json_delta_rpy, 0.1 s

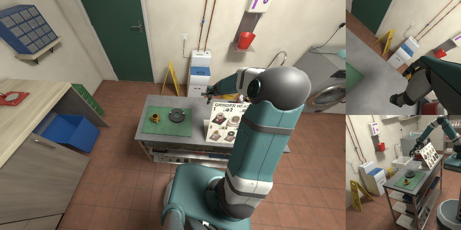R 623 105 181, 0 0 -100, 99 16 0, 38, tips 15 10 124, 15 83 125, 6 44 74. Base. Camera 9 193 796, 55 15 -82, 27 -96 0

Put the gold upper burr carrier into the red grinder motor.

{"arm": {"position": {"x": -8.2, "y": 21.4, "z": -4.1}, "rotation": {"roll": -0.2, "pitch": -0.1, "yaw": 2.2}, "grip": 0.39}}
